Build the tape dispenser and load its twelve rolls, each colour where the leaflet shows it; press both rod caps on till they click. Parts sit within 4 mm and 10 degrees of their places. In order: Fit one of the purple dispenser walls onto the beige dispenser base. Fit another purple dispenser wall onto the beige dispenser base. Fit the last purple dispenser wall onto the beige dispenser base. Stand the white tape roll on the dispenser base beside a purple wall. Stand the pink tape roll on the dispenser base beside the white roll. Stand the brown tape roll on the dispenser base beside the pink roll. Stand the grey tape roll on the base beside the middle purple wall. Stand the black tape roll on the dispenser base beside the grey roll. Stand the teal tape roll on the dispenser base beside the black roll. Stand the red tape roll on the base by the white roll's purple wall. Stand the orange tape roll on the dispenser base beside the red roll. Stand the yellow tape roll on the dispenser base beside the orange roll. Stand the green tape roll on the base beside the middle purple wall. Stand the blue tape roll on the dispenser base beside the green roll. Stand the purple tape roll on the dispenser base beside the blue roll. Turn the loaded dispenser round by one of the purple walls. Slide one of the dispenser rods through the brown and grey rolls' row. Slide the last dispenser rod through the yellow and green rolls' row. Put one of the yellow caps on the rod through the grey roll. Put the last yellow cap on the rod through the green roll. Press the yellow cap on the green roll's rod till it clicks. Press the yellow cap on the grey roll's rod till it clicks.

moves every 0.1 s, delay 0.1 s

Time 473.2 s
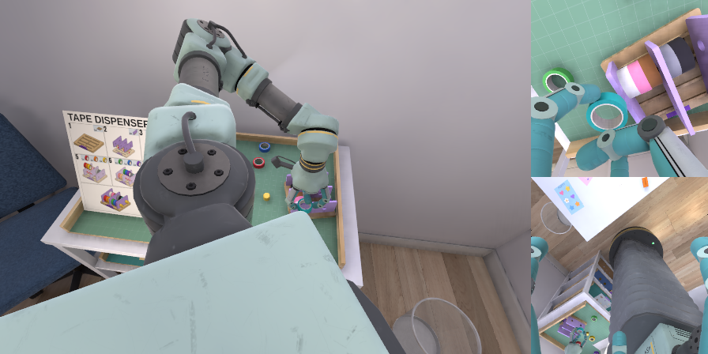C552 R602535182500600500404500472142t500418647i571541647m429541647e572500123 L526645346500600499492501600044t500472603i528486647m473485647e469556372 E568551

hold
hold
L498506499499501499500
L498512500497501499500
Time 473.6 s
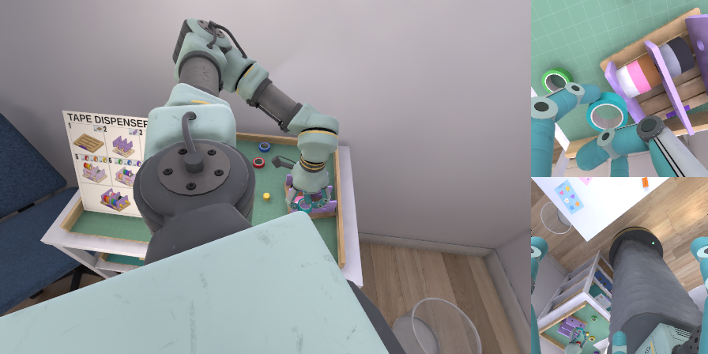C552 R602535182500600500404500472142t500418647i571541647m429541647e572500123 L527646346500600499492501600044t500472603i528486647m473485647e469556372 E568551

L498516500495500499500
L499516500493500499500
L499516501493500500500
L499515503494500500500
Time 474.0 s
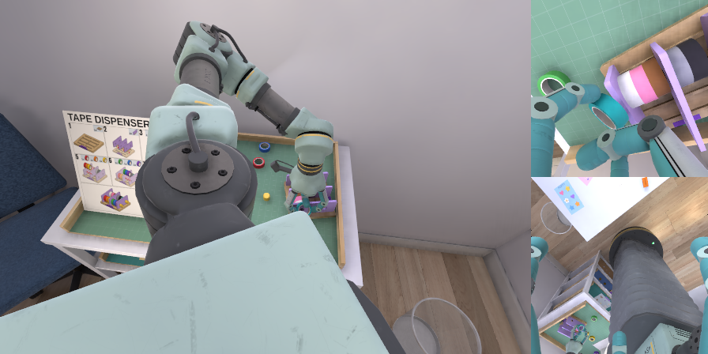C552 R602535182500600500404500472142t500418647i571541647m429541647e572500123 L526653347501600491493509599044t500472603i528486647m473485647e469558372 E568551

L499510506496500500500
L498506507497500499500
hold
hold
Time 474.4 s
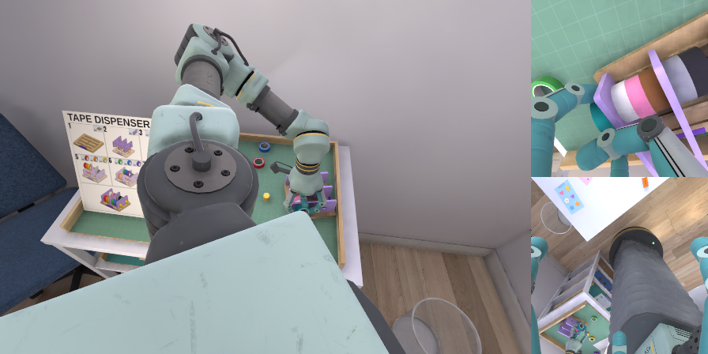C552 R602535182500600500404500472142t500418647i571541647m429541647e572500123 L526656349501599487493513599044t500472603i528486647m473485647e469558372 E568551

L500497494502500500500
L500493490504500500500
L500481489505500501500
L500470495506500501500
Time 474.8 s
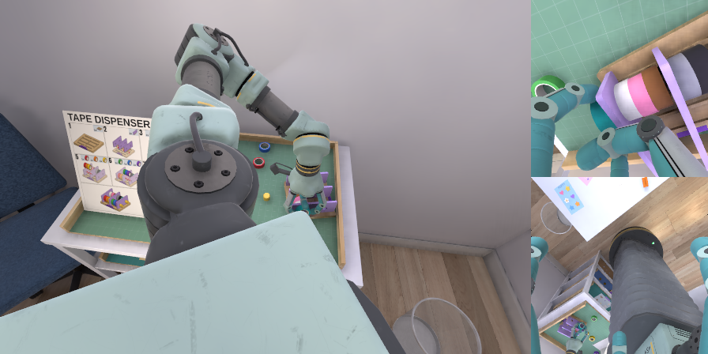C552 R602535182500600500404500472142t500418647i571541647m429541647e572500123 L526654346501600490493510599044t500472603i528486647m473485647e469558372 E568551

L499464507506500500500
L497467519506500500500
L496478533504500500500
L496490544503500501500
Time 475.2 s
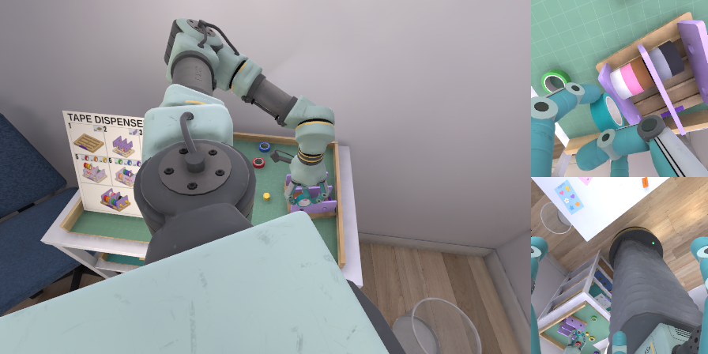C552 R602535182500600500404500472142t500418647i571541647m429541647e572500123 L526642353501600498493502600044t500472603i528486647m473485647e463555371 E568551

L496497551
L495500550502500500500
L496507538
L497514524502500500500
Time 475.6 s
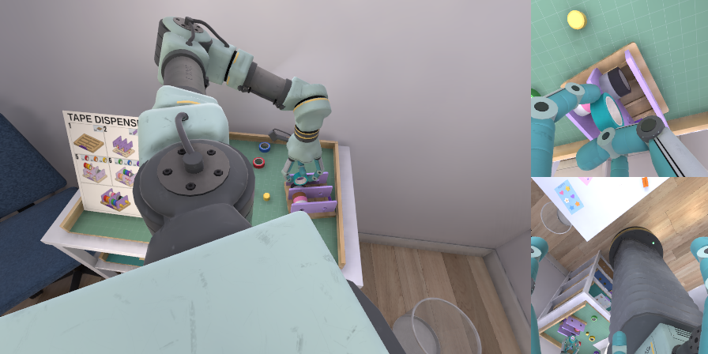C552 R602535182500600500404500472142t500418647i571541647m429541647e572500123 L524643370501600499493501600044t500472603i528486647m473485647e460554370 E568551

L498512511
hold
hold
hold
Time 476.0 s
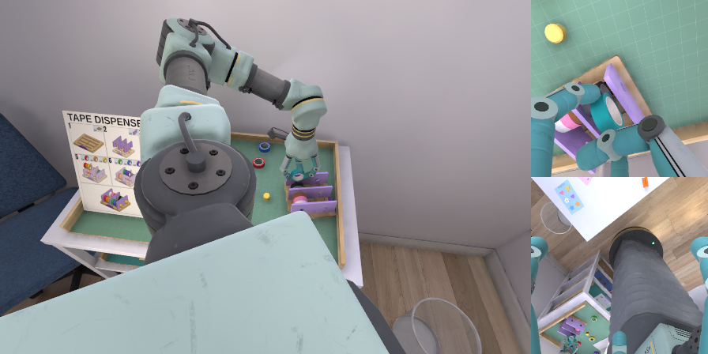C552 R602535182500600500404500472142t500418647i571541647m429541647e572500123 L524646374500600500493500600044t500472603i528486647m473485647e461555371 E568551

hold
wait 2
L500498498
hold
hold
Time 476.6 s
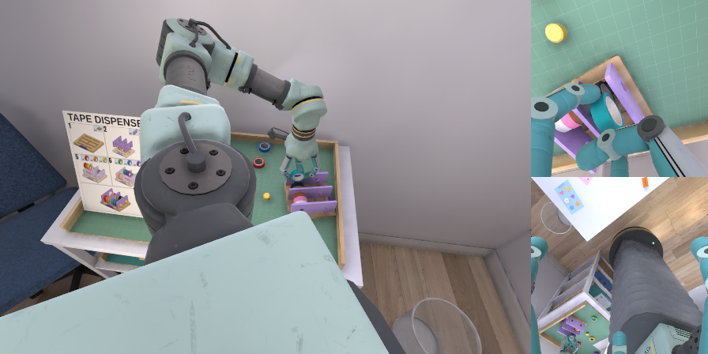C552 R602535182500600500404500472142t500418647i571541647m429541647e572500123 L524646373500600501493499600044t500472603i528486647m473485647e461555371 E568551

hold
L499499501507500501500
L499499503513500502500
L499502502512500501500
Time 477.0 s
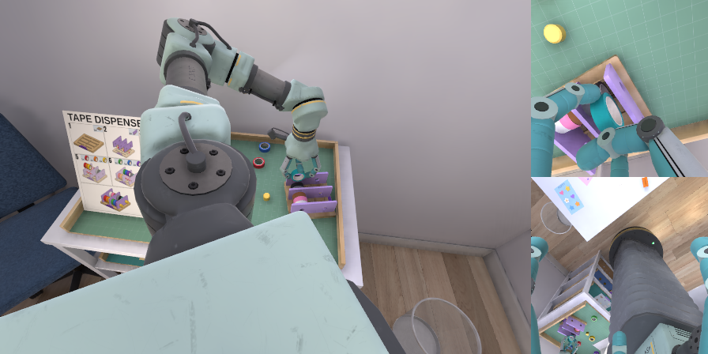C552 R602535182500600500404500472142t500418647i571541647m429541647e572500123 L524646374499600508493492599044t500472603i528486647m473485647e462555371 E568551

L500506501
L499512500499499500500
L499517500495500500500
L499519500493500499500e511501503
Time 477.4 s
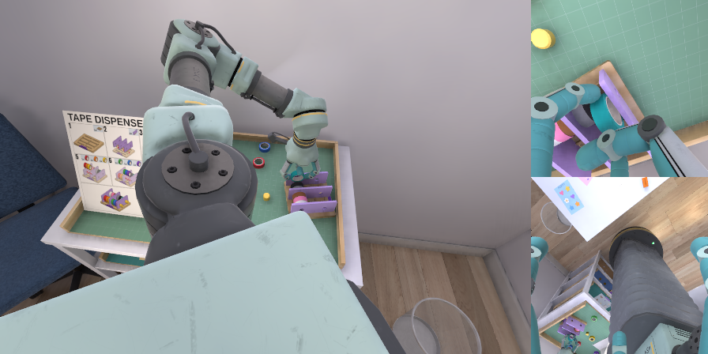C552 R602535182500600500404500472142t500418647i571541647m429541647e572500123 L524650375499599510492490599044t500472603i528486647m473485647e464556371 E568551

L499518500494500499500e511501502
L500514500
L499511499
hold
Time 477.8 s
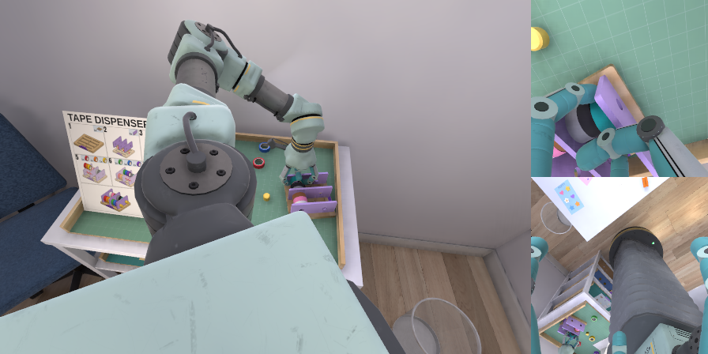C552 R602535182500600500404500472142t500418647i571541647m429541647e572500123 L524657375500600505492495600044t500472603i528486647m473485647e467557372 E568551

L499501498
hold
hold
hold
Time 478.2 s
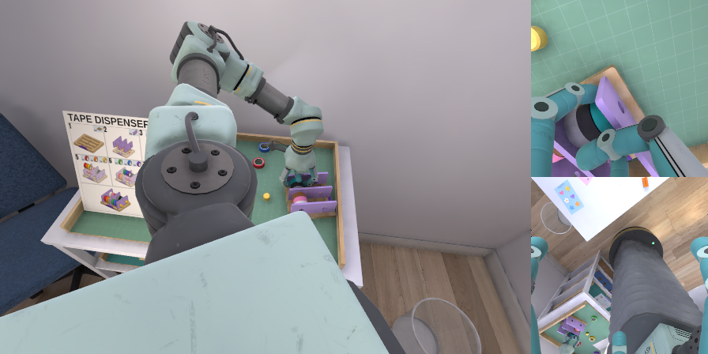C552 R602535182500600500404500472142t500418647i571541647m429541647e572500123 L524658374500600505492495600044t500472603i528486647m473485647e467557372 E568551

Lt500500499i503498500m497498500
hold
hold
Lt500500501i503498500m497498500
Lt500500501i502498500
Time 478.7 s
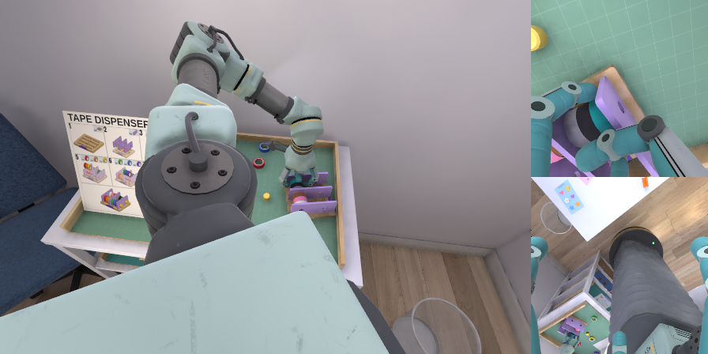C552 R602535182500600500404500472142t500418647i571541647m429541647e572500123 L524658374500600505492495600049t500472602i531484648m470483647e467557372 E568551

Li502498499m498499499
Li501498499
Lt500500499
Li500499500m499499500
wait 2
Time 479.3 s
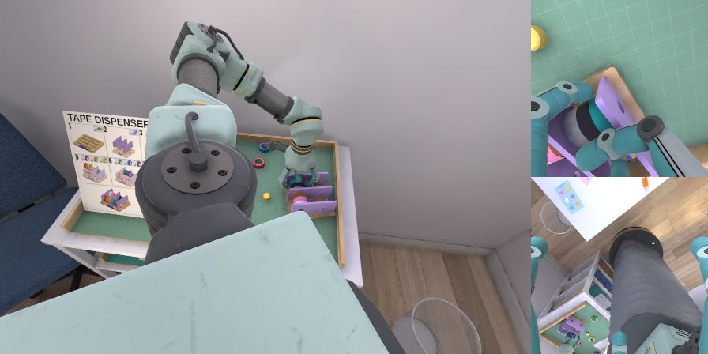C552 R602535182500600500404500472142t500418647i571541647m429541647e572500123 L524658374500600505492495600053t500472602i533481647m468481647e467557372 E568551

Lt500500501
hold
L499497500
L499487500t500500499
L498475500
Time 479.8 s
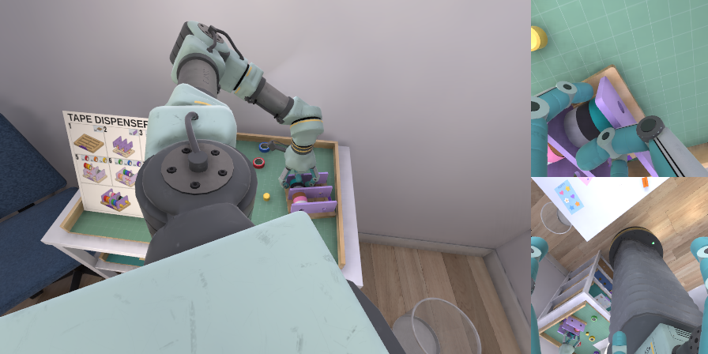C552 R602535182500600500404500472142t500418647i571541647m429541647e572500123 L524657374499600505492495600053t500472603i533481647m468481647e467557372 E568551

L493465505499498500500
L486462511499496500500t500500501
L476467521499493500500t500500501
L467476527499491500500
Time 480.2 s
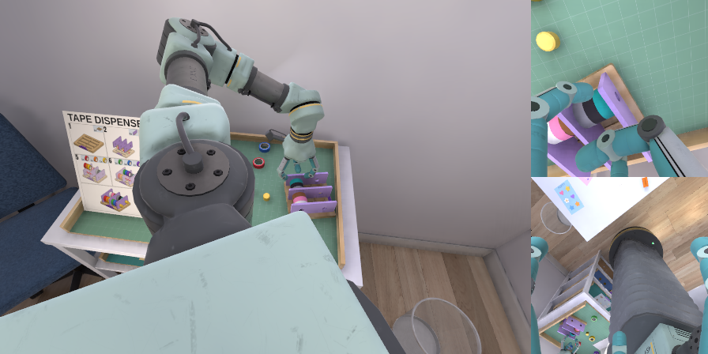C552 R602535182500600500404500472142t500418647i571541647m429541647e572500123 L521645377500600504489496599053t500472602i533481647m468481647e457554370 E568551

L462492533498490499500
L461506534498490499500t500500499
L461517534498490500500
L462522533499490500500
